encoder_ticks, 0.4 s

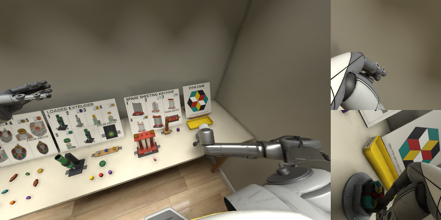R joints 16 64 -61 116 -5 -83 68, 495 -457 57, -4 -57 -82, 99 -14 4, 2, tips 17 38 134, 17 64 136, 7 48 68, -11 46 60. L joints 10 66 -3 134 37 -32 133, 598 288 516, 44 -90 -1, -89 -44 12, 104, tips 9 10 133, 25 -112 135, 7 -113 135, -11 -113 131. Torso joints 844. Base. Camera 134 -25 729, 71 -23 -67, -30 -95 0
2230,2780,1353,3364,1992,1099,2822,2,17,38,134,17,64,136,7,48,68,-11,46,60,2159,2803,2015,3575,2472,1682,3557,104,9,10,133,25,-112,135,7,-113,135,-11,-113,131,844,0,0,2048

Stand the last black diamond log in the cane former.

2230,2780,1353,3364,1992,1099,2822,4,16,37,134,17,66,136,7,48,68,-11,45,60,2158,2803,2015,3575,2472,1682,3557,104,9,10,133,25,-112,135,7,-113,135,-11,-113,131,844,0,0,2048
